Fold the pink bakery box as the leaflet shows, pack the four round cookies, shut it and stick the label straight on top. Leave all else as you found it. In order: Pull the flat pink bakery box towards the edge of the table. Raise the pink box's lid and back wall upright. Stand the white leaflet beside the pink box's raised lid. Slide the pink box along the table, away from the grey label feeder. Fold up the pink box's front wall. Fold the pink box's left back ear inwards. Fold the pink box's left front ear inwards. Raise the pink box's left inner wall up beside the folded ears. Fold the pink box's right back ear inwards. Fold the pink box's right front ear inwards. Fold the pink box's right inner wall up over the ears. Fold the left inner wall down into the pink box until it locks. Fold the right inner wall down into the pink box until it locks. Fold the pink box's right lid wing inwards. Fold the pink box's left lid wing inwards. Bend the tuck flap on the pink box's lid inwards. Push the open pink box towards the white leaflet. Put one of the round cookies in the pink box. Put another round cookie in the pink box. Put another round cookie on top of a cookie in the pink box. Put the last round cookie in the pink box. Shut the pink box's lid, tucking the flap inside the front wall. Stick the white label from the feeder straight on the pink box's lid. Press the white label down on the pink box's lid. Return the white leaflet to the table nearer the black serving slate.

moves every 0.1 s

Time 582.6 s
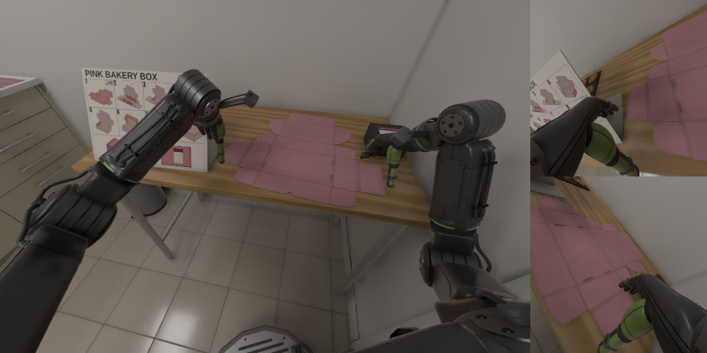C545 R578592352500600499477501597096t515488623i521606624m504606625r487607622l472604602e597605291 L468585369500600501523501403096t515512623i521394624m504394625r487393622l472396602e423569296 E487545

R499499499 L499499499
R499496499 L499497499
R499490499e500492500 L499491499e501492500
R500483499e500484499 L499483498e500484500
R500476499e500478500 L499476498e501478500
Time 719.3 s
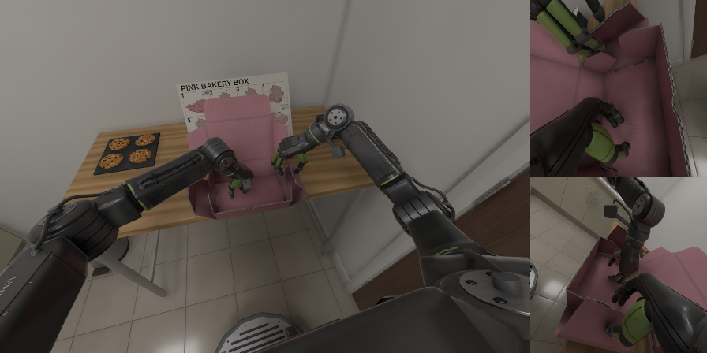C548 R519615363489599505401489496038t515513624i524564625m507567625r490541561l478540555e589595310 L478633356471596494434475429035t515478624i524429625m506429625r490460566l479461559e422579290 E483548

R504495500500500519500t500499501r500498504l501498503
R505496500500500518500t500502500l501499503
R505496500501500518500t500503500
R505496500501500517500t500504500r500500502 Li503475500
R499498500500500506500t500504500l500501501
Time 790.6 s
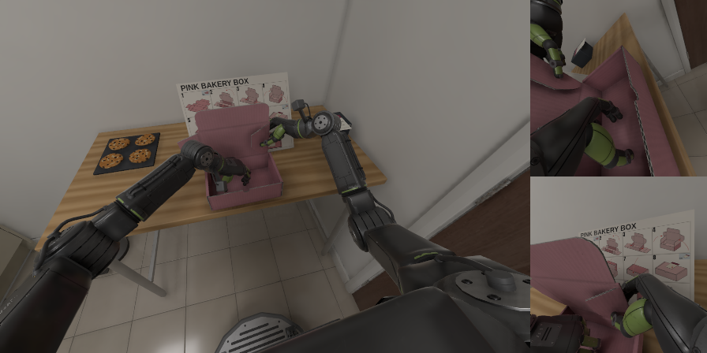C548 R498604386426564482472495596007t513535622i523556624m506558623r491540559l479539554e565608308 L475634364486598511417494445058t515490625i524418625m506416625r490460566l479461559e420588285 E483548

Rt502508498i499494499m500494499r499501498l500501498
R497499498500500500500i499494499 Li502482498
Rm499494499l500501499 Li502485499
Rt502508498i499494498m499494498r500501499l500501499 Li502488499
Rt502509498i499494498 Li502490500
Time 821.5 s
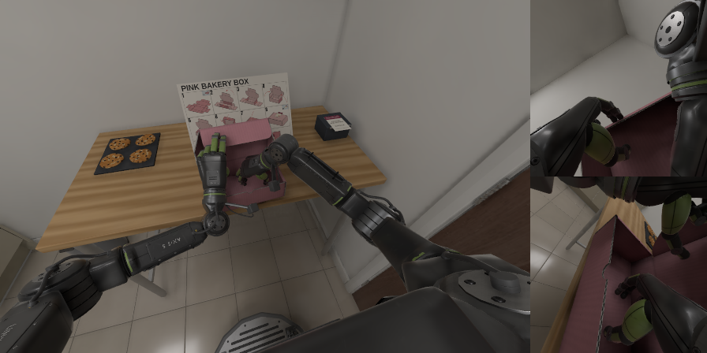C548 R492635368509596527401506511060t515510625i523584626m507584625r490541566l478539559e569606311 L469594367493510599501599490047t514482624i524421626m508418626r490460566l479461560e412601272 E483548

Li499511498m498525493
Lm498526493
hold
L499511504t501508500i499500499m498519494
L499506501494500500500t500511500i499495500m498515495
Ri502496501 L499500498493500500500i499493500m499514495
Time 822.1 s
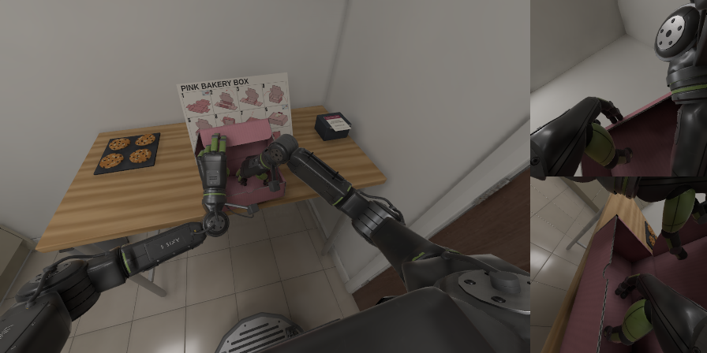C548 R492636367509596527401506511059t515510625i524583625m507584625r490541566l478539559e569606310 L470593366493513599501599487054t515490624i523421625m506420625r490460566l479461560e411601272 E483548

L499493497492499499500i499492500m499513495
L499488497490499499500i500495500m499510496e492492501
L499483496488499499500i501497500m499505498
Ri500498501 L499480493487499499500m500501500
L501477488486499499500m500498501
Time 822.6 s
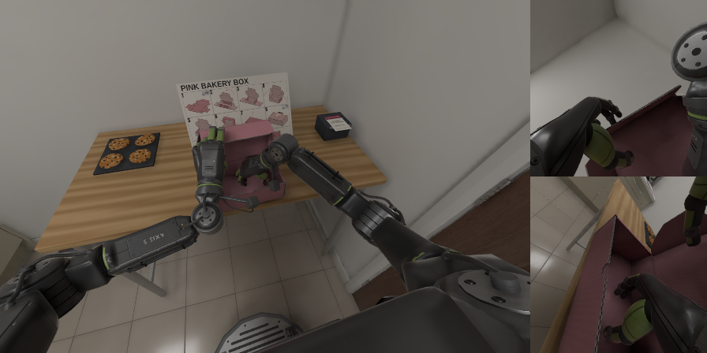C548 R492635367509596527401506510058t515510625i525582626m507584625r490541566l478539559e569606310 L470586362493532594503595468057t514493624i524414625m505427623r490460566l479461560e407597271 E483548

L504472482485500499500m500495502e493485507
Ri500499500 L508469475485500499500m501492502e495483510
L509471473486500499500m501490502e500484512
Ri501500500 L506482482491500500500m501492501
Ri500500501 L502494494496500500500
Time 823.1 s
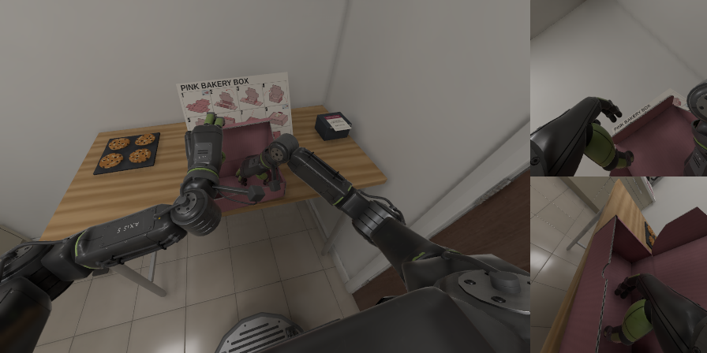C548 R492635367509596527401506510059t515510625i524583625m507584625r490541566l478539559e569605310 L473574351494552585504585448063t514493624i524414625m506415625r490460566l479461560e405590275 E483548

Lm500498500
L500500500
Ri500501500 L499501499500501500500t501492500i500507500m500506500
L493504494495505497500t501486500i500513500m500512500
L485506489489509494500m500512500
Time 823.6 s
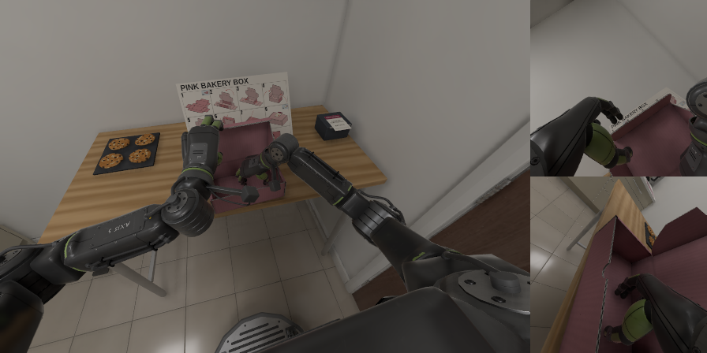C548 R492635367509596527401506510059t515510625i524583626m507584625r490541566l478539559e569605310 L471576350500557582504582443046t515484624i524423625m506423625r490460566l479461560e403589274 E483548

Ri501501500 L481508486487511493500t500495500i500502500m500502500r500500499l500500499
L481508487487512493500t500499500i500502500m500503500r500501500l501500500
Ri501501500 L482509488487512493500t500499500i500502500r500500499e467481472
Ri501502500 L482508488487512493500t500490498i499507499m500508498r500500498l500499498
L482508489487512493500t500497500i500501500m500502500r500499500l500499500
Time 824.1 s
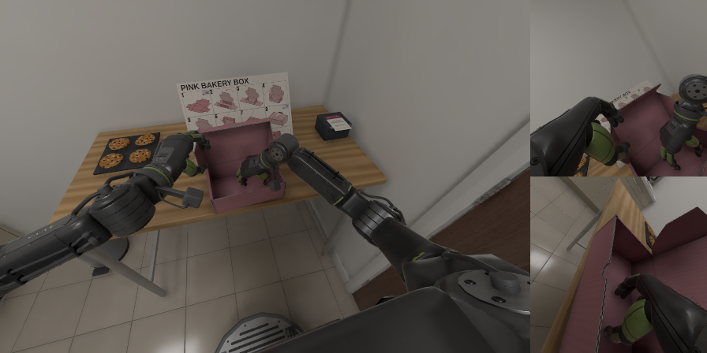C548 R492635367509596527401506510059t515510625i524583625m507584625r490541566l478539559e569605310 L462581342525574563498565424032t515476623i523429625m506430624r490460565l479461558e386581259 E483548

L483509489487511493500t500490499i500504500m500505499r500500499l500500499
L483510489487511493500t500504501i500498501m500497501r500500502l500500501
L482511489487512493500
Ri500502500 L482512490487512493500r500500501l500500501
L482513492488511493500
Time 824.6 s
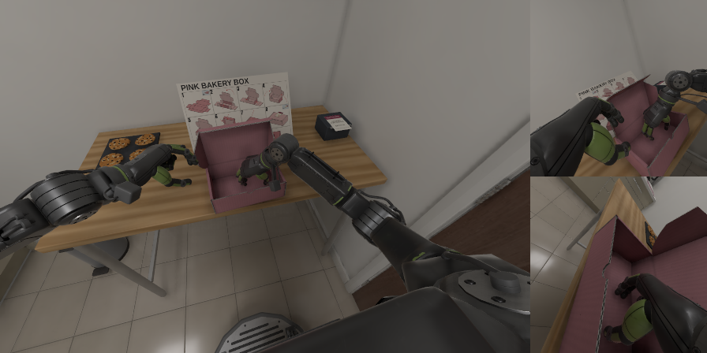C548 R492635367509596527401507510059t515510625i524583625m507584625r490541566l478539559e569605310 L453588336545581536487546412036t515478624i523428626m506428625r490460566l479461559e375569244 E483548

Ri501503501 L482515500490509494500
Ri501503501 L482517509492506495500
L482520521495504497500
L484522530e506501518
L490520531e509506522
